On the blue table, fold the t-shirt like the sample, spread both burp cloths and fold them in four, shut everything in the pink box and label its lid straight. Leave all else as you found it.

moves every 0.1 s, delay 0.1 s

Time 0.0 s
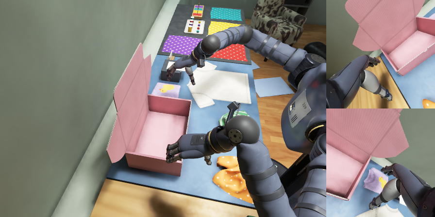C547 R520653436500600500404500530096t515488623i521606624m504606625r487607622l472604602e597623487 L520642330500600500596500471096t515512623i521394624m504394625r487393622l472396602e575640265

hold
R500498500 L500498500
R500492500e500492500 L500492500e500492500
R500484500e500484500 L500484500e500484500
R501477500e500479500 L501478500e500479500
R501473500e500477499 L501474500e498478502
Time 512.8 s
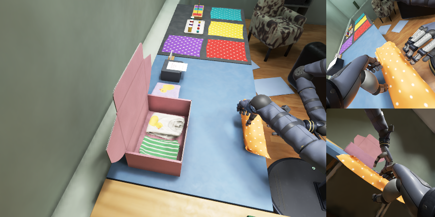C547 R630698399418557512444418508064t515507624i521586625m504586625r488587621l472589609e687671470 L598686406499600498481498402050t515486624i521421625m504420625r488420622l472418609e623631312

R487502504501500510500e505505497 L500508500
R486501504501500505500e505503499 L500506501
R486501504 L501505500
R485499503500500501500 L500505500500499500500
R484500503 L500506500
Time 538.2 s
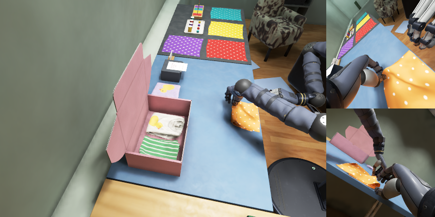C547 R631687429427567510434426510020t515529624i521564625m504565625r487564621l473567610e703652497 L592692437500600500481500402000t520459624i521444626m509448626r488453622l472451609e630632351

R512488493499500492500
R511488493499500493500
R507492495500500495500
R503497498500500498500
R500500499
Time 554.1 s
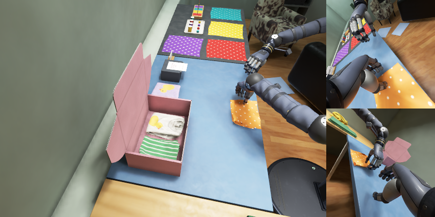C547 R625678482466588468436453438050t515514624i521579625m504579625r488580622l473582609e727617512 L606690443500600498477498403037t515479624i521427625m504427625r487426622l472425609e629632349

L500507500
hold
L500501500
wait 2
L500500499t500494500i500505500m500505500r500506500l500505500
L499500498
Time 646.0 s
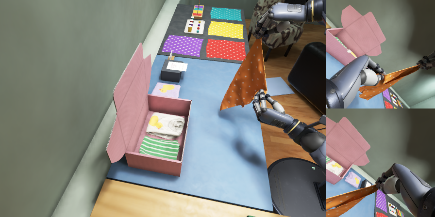C547 R584587418467588534412459521000t514543624i522549625m508551627r487547621l472550610e654582465 L589627386493485599600501508000t513454623i522449626m505447628r488453621l472451610e643633267

R507500503495496499500 L497493493497513500500
R507499503495496499500 L498493493496513500500
R508500504494497498500 L500493493492510501500
R509500503494497497500 L502491493489506502500
R511500503494496497500 L504488492488504503500
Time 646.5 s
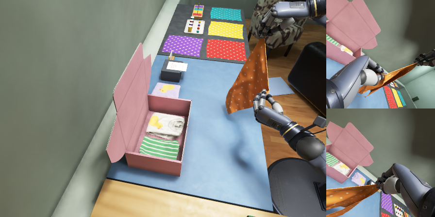C547 R587587419468592523409463518000t514543624i522549625m508551627r487547621l472550610e657584471 L589624382515494599599500485000t513453623i522448626m505447628r488453621l472451610e646631263

R513500503493496497500 L506487492488504503500
R514502503493497497500 L507487491487504502500
R514502502493497497500 L508487491487504503500
R514502502493496497500 L508486491487504503500
R515502501493496496500 L509487492486504503500
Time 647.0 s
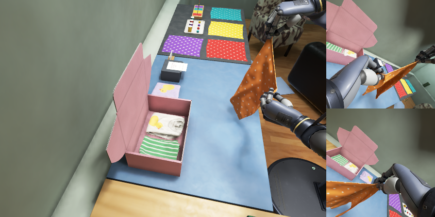C547 R594588419472595510406470517000t514543624i522549625m508551627r487547621l472550610e659588476 L593618378522517596597501477000t514453623i522448626m505447628r488453621l472451610e647607258

R515503501494497496500e507504511 L510486492486503504500
R516503501494497496500 L511487493487502504500
R517503501494497496500 L511487492487501504500
R518505500494497495500 L512487492487501504500
R518507500494497495500 L513486493487501504500e513478499
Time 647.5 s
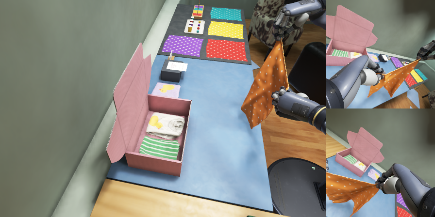C547 R603590419478597496403478513000t514543624i522549625m508551627r487547621l472550610e663591482 L598612373524542588596500473000t514453623i522448626m505447628r488453621l472451610e653587257

R518507500495497495500 L514487493486501503500e511485498
R518507499495498495500 L514489493486501504500e509489498
R518508499494498495500e510502511 L515490494487501504500e509488499
R518509499494498495500e514499513 L515492495487501503500e508487501
R518509500495498495500e512500511 L514493496486501503500e505489503
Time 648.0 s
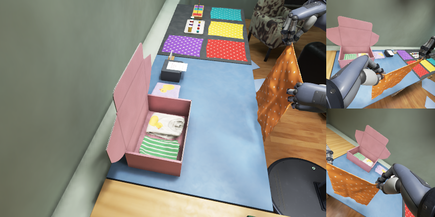C547 R613594418487598485401488511000t514543624i522549625m508551627r487547621l472550610e666594487 L606607369522563574596500472000t514453623i522448626m505447627r488453621l472451610e659578256

R517509500495499494500 L514494496486501502500e502491504
R515510499494500493500 L513495496486501501500e501489505
R514511499495500493500 L513496497486501500500
R515512500495500494500 L514496497486501501500
R516513500495500494500 L515497497486501501500
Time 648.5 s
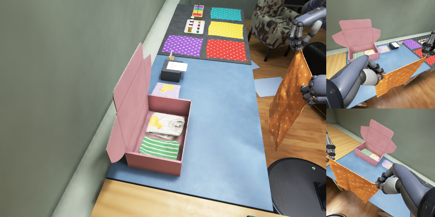C547 R622599417498597475400500510000t514543624i522549625m508551627r487547621l472550610e671596492 L613605366520581555596496471000t514453623i522448626m505447627r488453621l472451610e660571259

R515512500495499494500 L514498498487501500500
R508508500497500496500 L508498499492500500500e499493506
R502503500499500498500
hold
L499500498
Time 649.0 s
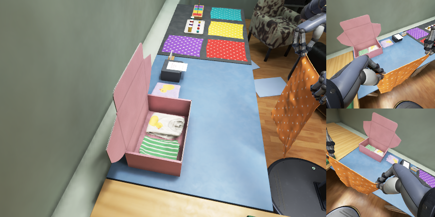C547 R629604416505595468401508510000t514542624i522549625m508551627r487547621l472550610e673600494 L619604365520590540596492472000t514453623i522447626m505447627r488453621l472451610e661566262

hold
hold
hold
hold
hold
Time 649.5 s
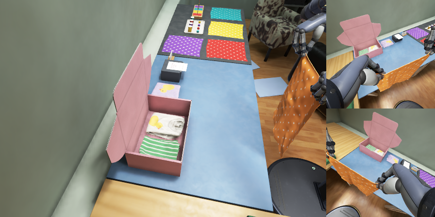C547 R629604416505595468401509509000t514542624i522549625m508551627r487547621l472550610e673600494 L619604365520590540596492472000t514453623i522447626m505447627r488453621l472451610e661566262

hold
hold
hold
hold
hold
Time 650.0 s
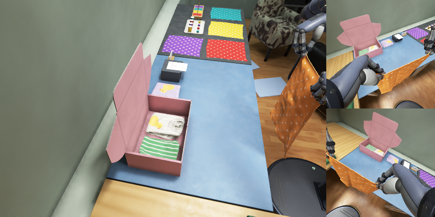C547 R629604416505595468401509509000t514542624i522549625m508551627r487547621l472550610e673600494 L619604365520590540596492472000t514453623i522447626m505447627r488453621l472451610e661566262

hold
hold
hold
hold
hold
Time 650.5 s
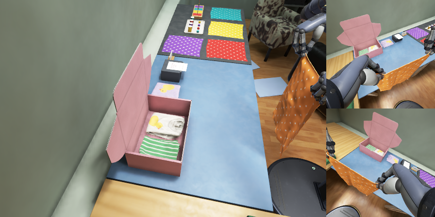C547 R629604416505595468401509509000t514542624i522549625m508551627r487547621l472550610e673600494 L619604365520590540596492472000t514453623i522447626m505447627r488453621l472451610e661566262

hold
hold
hold
hold
hold
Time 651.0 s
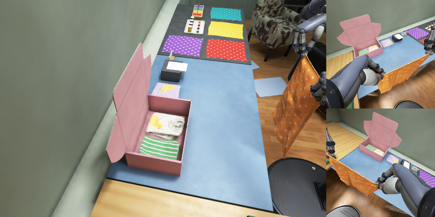C547 R629604416505595468401509509000t514542624i522549625m508551627r487547621l472550610e673600494 L619604365520590540596492472000t514453623i522447626m505447627r488453621l472451610e661566262

hold
hold
hold
hold
hold
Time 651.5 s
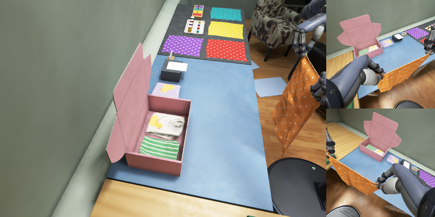C547 R629604416505595468401509509000t514542624i522549625m508551627r487547621l472550610e673600494 L619604365520590540596492472000t514453623i522447626m505447627r488453621l472451610e661566262

hold
hold
hold
R502508501501500500500 L502510499500501500500
R504516501502500500500 L504521498499501500500
R505520501 L504525498
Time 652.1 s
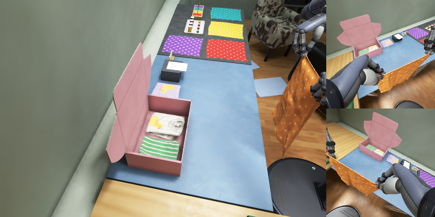C547 R629605416505595468401509509000t514542624i522549625m508551627r487547621l472550610e673600494 L619606365520590540595492471000t514453623i522447626m505447627r488453621l472451610e661566262

R504520501502500500500 L503524498499500500500
R503521501 L503525498e498504498
R503521502 L503525498499501500500e498504499
R502522502502500500500 L502525498499501500500e497505499
R501522502 L501525499e495507500
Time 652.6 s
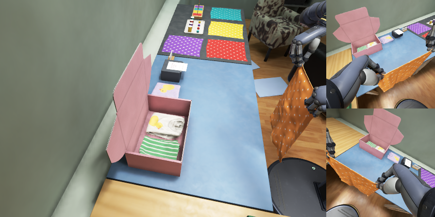C547 R631616416505595470401509509000t514542624i522549625m508551627r487547621l472550610e676606497 L621619364520591538595491471000t514453623i522447626m505447627r488453621l472451610e659569261

R500523502502499499500 L500526499499500499500e491512499
R499525502 L499527498e489516498
R498527502501500499500 L498527498e490515499
R498527503 L498527499
R498526503 L498526500500500499500e490514500
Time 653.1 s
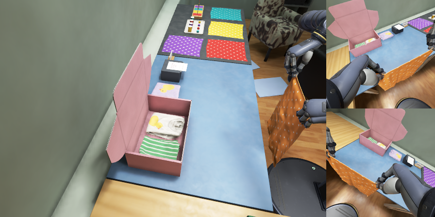C547 R631629416507596472401509509000t514542624i522549625m508551627r487547621l472550610e678612498 L621633364520591536595490471000t514453623i522447626m505447627r488453621l472451610e655575261

R497524503500500499500 L497524500e489517500
R494522503 L495522499499500498500e490515501
R491519504501500498500 L492519500e491509503
R486517505501500497500 L486516502500500498500e491505507
R480514506500500497500 L481515503499500497500
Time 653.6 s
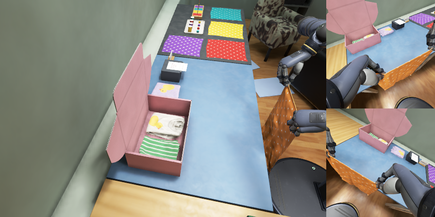C547 R629641417509595472401512509000t514542624i522549625m508551627r487547621l472550610e680619499 L619645364522591536595488471000t514453623i522447626m505447627r488453621l472451610e649581263

R476513507500500497500 L477514503499500497500
R474513508501500497500 L474513503499500497500
R475512507501500498500 L475512503499500497500
R476510507500500498500 L476511503499500497500
R476510507500501498500 L477509503500500498500e489502513
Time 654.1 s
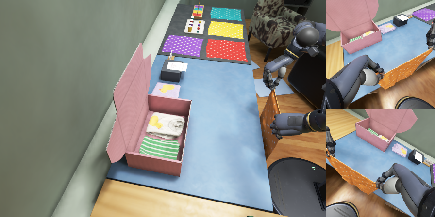C547 R617648419514595471402517508000t514542624i522549625m508551627r487547621l472550610e677622496 L607652367527590534594483471000t514452623i522447626m505447627r488453621l472451610e642583269

R476510507501501498500 L477509503500500498500
R476509507501500498500 L477509503499500498500
R476508507501500498500 L477509503499500498500
R476508507501500498500 L477508503500500498500
R476508507500500498500 L476508503500500498500
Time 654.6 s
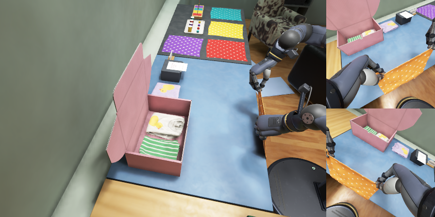C547 R605653421518594471403521509000t515542624i522549625m508551627r487547621l472550610e672624492 L595656369531589532593479471000t514452622i522447626m505447627r488453621l472451610e636585276

R475507507500500498500e490497492 L476508503500499498500
R475507507 L476508503499499498500
R476507508501500499500 L476508503499500498500
R476508507501500498500 L477507503500500498500e490509515
R476508507 L477508503e491507515
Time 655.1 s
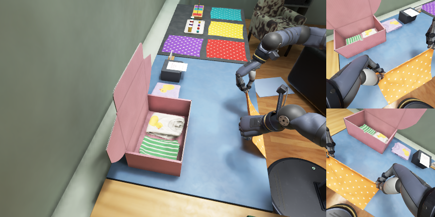C547 R592657424522593470404525508000t515542624i522549625m508551627r487547621l472550610e666624487 L583660372534588532592475471000t514452622i522447626m505447628r488453621l472451610e630590283

R476507507 L476508503
R476507507 L476508503
R476507507 L476508503
R476507507 L476508503
R476507507 L476507503
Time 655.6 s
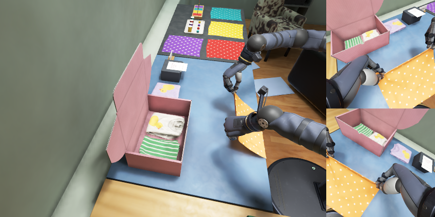C547 R579661426523593470404527508000t515542624i522549625m508551627r487547621l472550610e660624480 L571664374535588532592473471000t514452622i522447626m505447628r488453621l472451610e626595291

R476507507 L476507503
R476506507 L476507503
R476506507 L475507503
R477506507 L477507503
R486504505 L485505501
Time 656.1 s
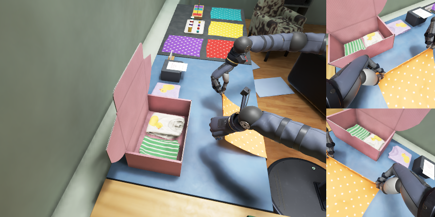C547 R566664429523593470404527508000t515542624i522549625m508551627r487547621l472550610e653624470 L558667377535588532592473471000t514452622i522447626m505447628r488453621l472451610e622603301

hold
hold
hold
hold
hold
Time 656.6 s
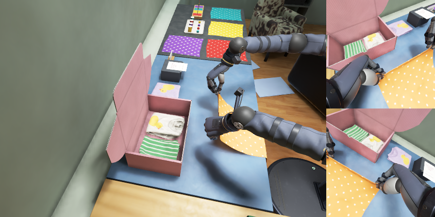C547 R563665430523593470404526508000t515542624i522549625m508551627r487547621l472550610e651623467 L555668377535588532592474471000t514452622i522447626m505447628r488453621l472451610e621605304

hold
hold
hold
hold
hold
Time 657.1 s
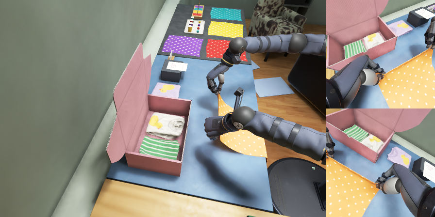C547 R563665430523593470404526508000t515542624i522549625m508551627r487547621l472550610e651623467 L555668377535588532592474471000t514452622i522447626m505447628r488453621l472451610e621605304

hold
hold
hold
hold
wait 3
R494496504 L490495499
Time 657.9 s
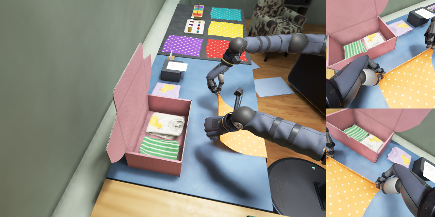C547 R563665430523593470404526508000t515542624i522549625m508551627r487547621l472550610e651623467 L555668377535588532592474471000t514452622i522447626m505447628r488453621l472451610e621605304

R489492506501500501500 L483491500500499501500
R491492506501500502500 L486492500500499502500e498498511
R497495504501501503500 L493495498501500503500e501494500
R505496503502501506500 L502497497502500506500e503491486
R513497501502500509500 L510498495502499509500
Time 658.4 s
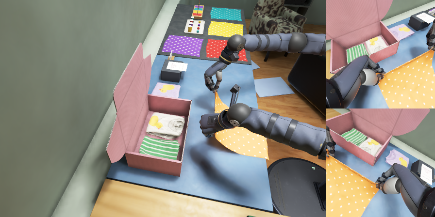C547 R560662430519594470403522509000t515542624i522549625m508551627r487547621l472550610e650621466 L550665378532589533593477471000t514452622i522447626m505447628r488453621l472451610e620604308

R519498500502500510500e522509532 L518499493503499510500
R522499500501500510500e522507531 L521499493503500510500
R524500499501500509500 L523500492503500510500
R524501499502500509500 L523500492503500509500
R522501499502500509500 L521500493503500508500e510491477
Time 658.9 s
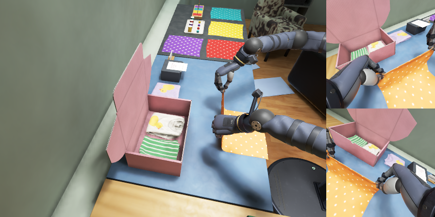C547 R570661429502596472401504509000t515542625i522549625m508551627r487547621l472550610e661626480 L560664376515592537596496471000t514453623i522447626m505447627r488453621l472451610e625595294

R521501499501500509500 L519501493503500508500e509501476
R520502499501500509500 L518502493503500509500
R519502500502500509500 L518503494503500509500
R519503500502500509500 L518503494503501508500
R519503500501500508500 L518504494503501508500
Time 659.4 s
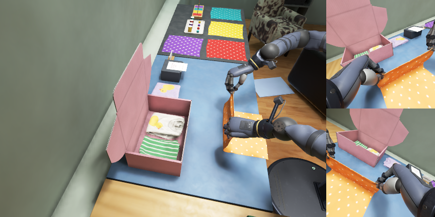C547 R580661427485595474401487509000t515542625i522549625m508551627r487547621l472550610e671630490 L569665375501591541595513471000t513453623i522447626m505447627r488453621l472451610e629595283

R519503499501500508500 L517504493503500508500
R519503499502500509500 L517504493504500508500
R519504499502500508500 L517504494503500507500
R518505500501500507500 L516505494502500507500
R518507500501500507500 L516506494502500507500
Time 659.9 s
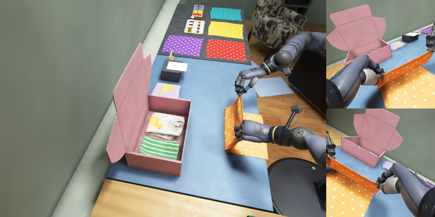C547 R590663425471592475404472509000t515542624i522549625m508551627r487547621l472550610e680635495 L578666373488588546592528472000t513453623i522448626m505447627r488453621l472451610e634607272

R518508500502500507500 L516507494503500507500
R518508500502500507500e516507506 L516508493503500506500e511517487
R517508499501500507500e516507506 L516509493502500506500e511515489
R517509500501501507500e517509504 L516509494502500507500e511517489
R517510500501501507500 L516509494502500507500
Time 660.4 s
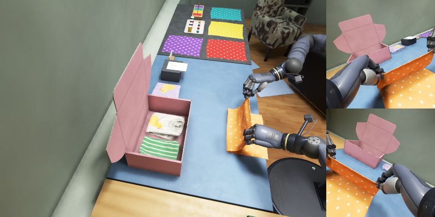C547 R599666423459588476409460508000t515542625i522549625m508551627r487547621l472550610e689640498 L587669371477584549588540473000t513453623i522448626m505447627r488453621l472451610e639617266

R517510500502500507500 L515509494502500506500
R516510499502500507500 L514510494502500506500
R515511500501500506500 L514511494502500506500
R514512500501500506500 L514512494502500505500
R514513500501500506500 L513512495501500505500
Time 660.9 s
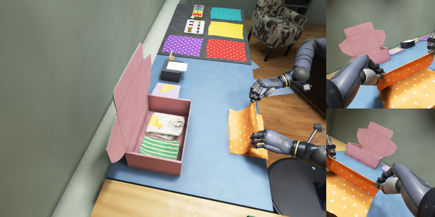C547 R607672422449583476414449508000t515542624i522550625m508551627r487547621l472550610e698646499 L594674370467578553582551475000t513453623i522448626m505447627r488453621l472451610e645626262

R514514500501501505500 L513513495501500505500
R514514500502501505500 L513514495502500505500
R514514500502500506500 L512514494502500505500
R514515500501500506500e515507500 L512514494501500505500
R513515500501500506500 L512514495501500505500e507510498
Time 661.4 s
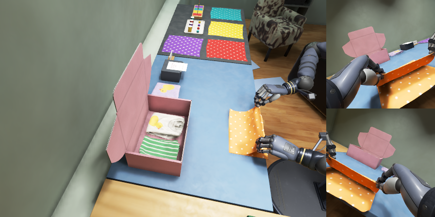C547 R614678420441577477420440507000t515542624i522550626m508551627r487547621l472550610e706652498 L601680368460573555577560477000t513453623i522448626m505447627r488453621l472451610e649634260

R512515501501501506500 L512514495501500505500e507509498
R512516501502501506500 L511514494502500506500e508510498
R512516500502500506500 L511515494502500506500
R511515500501500506500 L511515495501500505500
R507510502 L507510496500500503500
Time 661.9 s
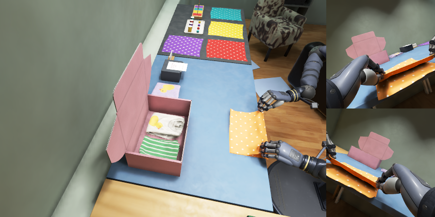C547 R621686419433570478427432506000t515543624i522550626m508551627r487547621l472550610e713657496 L607686367452566557570568479000t513453623i522448626m505447627r488453621l472451610e653640260

hold
hold
hold
hold
R501505502502501503500 L501506496500500502500
R503509502502501505500 L502511495500500503500
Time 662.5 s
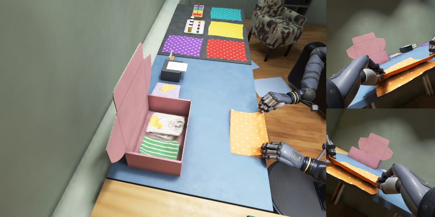C547 R622687419431569478429430507000t515543624i522550626m508551627r487547621l472550610e716658495 L608687367451565558568570480000t513453623i522448626m505447627r488453621l472451610e654642261

R504511502502500505500 L502513495500500504500
R504510503502500504500 L502511495500501504500
R503507503501500503500 L502508496500501502500
hold
hold
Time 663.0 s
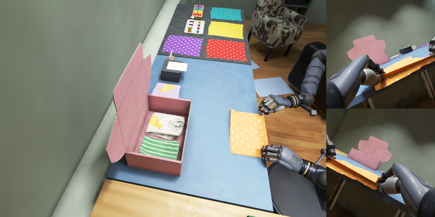C547 R623692419426564479434425506000t515542625i522550626m508551627r487547621l472550610e718661494 L609692367447561559564574480000t513453623i522448626m505447627r488453621l472451610e655645262

R500501503501501500500
hold
Rt505538478 L499502496t507467481i496525488
R500500503t503527486i498488494m496492494r500505501l499504500 Lt505478488i497516492m500509494r499495501l499495500
R499499503t501503497i499503499m497504498r500514501l499510500 L498501496t503501498i499499498m499495498r500489501l498486501
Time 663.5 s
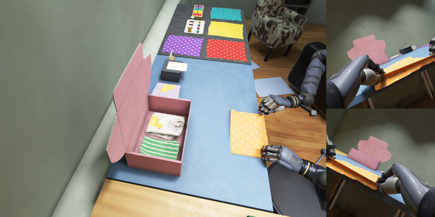C547 R623692419426564479434425506000t515542625i522550626m508551627r487547621l472550610e718661493 L609692367447561559564574480000t513454623i523448626m505447627r487453621l472451610e655645262

R498498503t500487500i499510499m498513499r500516500l500516500 L498500497t501517501i497488499m499488499r500484501l499479501
R498498502t500483500i498514499m499513499 L498500498t500520502i494484501m499487499r501490499l501487499
R499498500t499484501i498514500m499512500r500508500 L499499499t500519502i497488499m500491499r500491499
R499498499t500493501i499508501m499505500r500504500l501505500 Lt500507501i498495500m500497499l501498499
R498498499t500499500i500502500m500501500 L500500501i500500499
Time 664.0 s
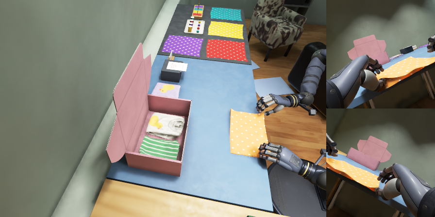C547 R622691420426564480434425506025t515527624i521567625m504567625r487565622l472566610e718661494 L608691366447561559564574480024t515472624i521433625m504433625r488436621l472433609e655644261

R498498500i500499500 L499500501i500501500m500501500
Ri500499500 Lt500503500
hold
L500500500
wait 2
R505501500 L504501498
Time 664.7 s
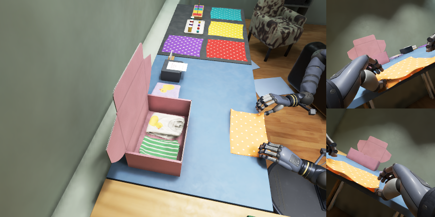C547 R622690420426564480434425505024t515527624i521567625m504566625r487567622l473569610e718661494 L608691366448562559564574480024t515473624i521433625m504434625r487433621l472431609e655644261

R510501499 L509501496t499502501
R513501499499499500500 L512501495500499500500
R512501499 L512501495t499501501
R511500500 L511500495t500499500
R510500500500500499500 L510500496501500500500t500498499
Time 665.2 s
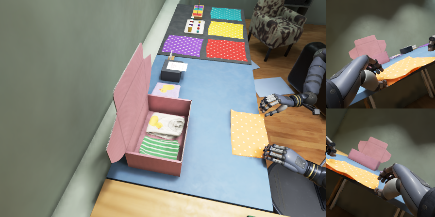C547 R627691420426564479434425506024t515527624i521567625m504566625r487567622l473569610e721660495 L612691364447562558564574480026t514475625i521433625m504434625r487433621l472431609e657644259

R509500500 L511500496
R509499500 L511499495t500499500
R509498499 L510498495e502496496
R509498499 L511498496
R508498500 L511497497
